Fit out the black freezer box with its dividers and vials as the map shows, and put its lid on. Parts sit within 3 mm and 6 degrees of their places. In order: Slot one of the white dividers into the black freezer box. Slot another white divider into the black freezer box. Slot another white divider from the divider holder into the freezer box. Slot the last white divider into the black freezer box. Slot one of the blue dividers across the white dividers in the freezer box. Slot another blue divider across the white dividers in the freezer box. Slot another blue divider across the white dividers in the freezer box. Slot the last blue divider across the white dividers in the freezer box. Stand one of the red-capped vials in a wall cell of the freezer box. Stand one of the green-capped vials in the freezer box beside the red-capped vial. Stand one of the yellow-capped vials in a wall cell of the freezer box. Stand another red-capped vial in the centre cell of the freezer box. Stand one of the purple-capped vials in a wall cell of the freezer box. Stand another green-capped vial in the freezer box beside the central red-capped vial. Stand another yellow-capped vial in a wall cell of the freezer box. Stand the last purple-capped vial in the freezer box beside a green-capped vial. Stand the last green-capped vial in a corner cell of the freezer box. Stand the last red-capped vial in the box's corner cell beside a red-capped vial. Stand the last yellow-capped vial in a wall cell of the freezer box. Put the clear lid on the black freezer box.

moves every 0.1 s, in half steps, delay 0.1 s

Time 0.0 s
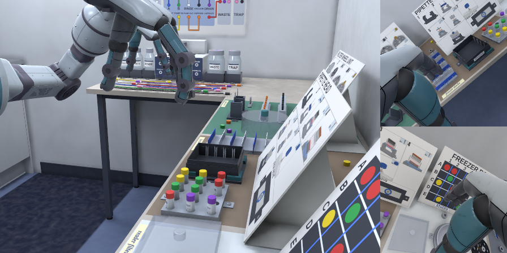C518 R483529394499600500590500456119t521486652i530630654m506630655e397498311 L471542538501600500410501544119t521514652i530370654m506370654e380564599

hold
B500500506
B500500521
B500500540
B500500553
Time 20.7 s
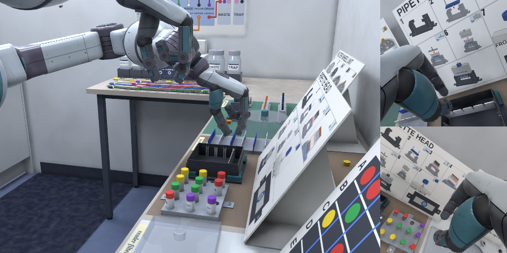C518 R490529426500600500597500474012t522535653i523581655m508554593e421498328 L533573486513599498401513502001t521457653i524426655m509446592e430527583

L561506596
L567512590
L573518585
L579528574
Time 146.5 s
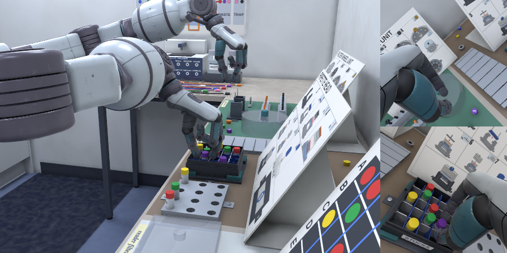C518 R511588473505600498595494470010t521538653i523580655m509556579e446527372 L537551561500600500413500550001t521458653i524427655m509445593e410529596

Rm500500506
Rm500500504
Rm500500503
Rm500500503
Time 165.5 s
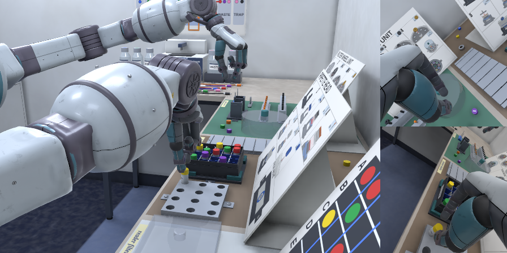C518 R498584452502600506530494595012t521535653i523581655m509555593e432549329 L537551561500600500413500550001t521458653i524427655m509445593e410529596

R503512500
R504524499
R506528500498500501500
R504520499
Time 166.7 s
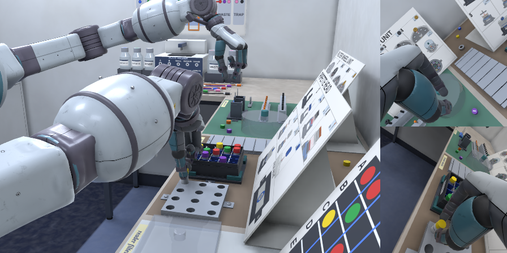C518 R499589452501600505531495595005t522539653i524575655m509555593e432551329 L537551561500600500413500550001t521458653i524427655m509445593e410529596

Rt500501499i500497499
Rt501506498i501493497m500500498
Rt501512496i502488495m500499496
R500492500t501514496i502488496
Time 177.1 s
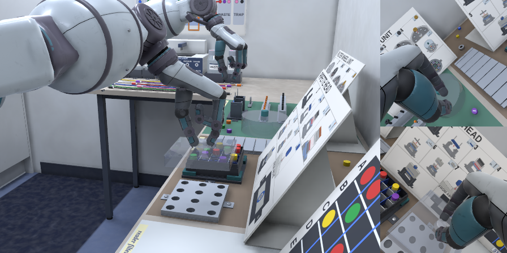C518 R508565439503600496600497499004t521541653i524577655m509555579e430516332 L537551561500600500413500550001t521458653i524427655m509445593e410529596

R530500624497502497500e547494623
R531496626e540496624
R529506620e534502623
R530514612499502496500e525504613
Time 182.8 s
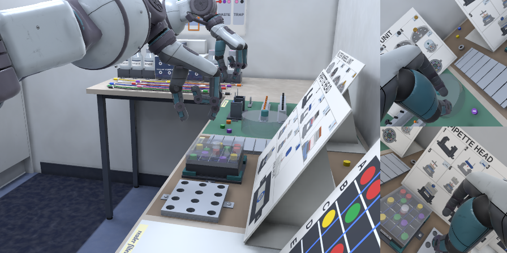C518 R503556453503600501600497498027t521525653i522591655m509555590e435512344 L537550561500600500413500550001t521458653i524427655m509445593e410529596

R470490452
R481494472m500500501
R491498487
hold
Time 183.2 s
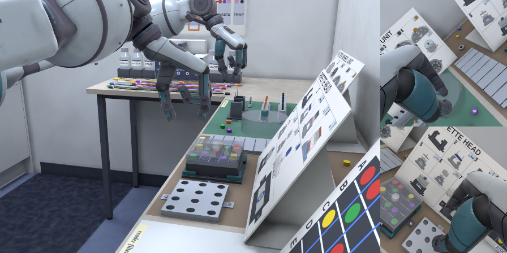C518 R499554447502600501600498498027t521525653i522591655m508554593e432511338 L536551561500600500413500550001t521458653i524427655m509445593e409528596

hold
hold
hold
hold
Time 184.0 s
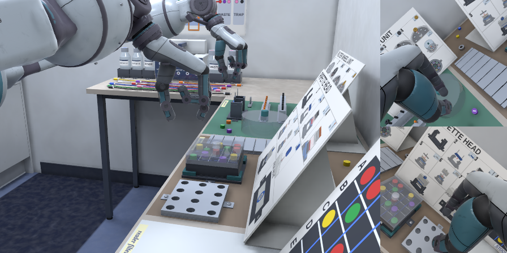C518 R499554446502600501600498498027t521525653i522591655m508554593e432511337 L537551561500600500413500550001t521458653i524427655m509445593e410528596

hold
hold
hold
hold
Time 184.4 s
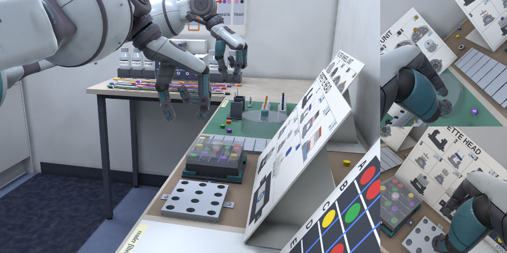C518 R499554446502600501600498498027t521525653i522591655m508554593e432511337 L537551561500600500413500550001t521458653i524427655m509445593e410528596

done
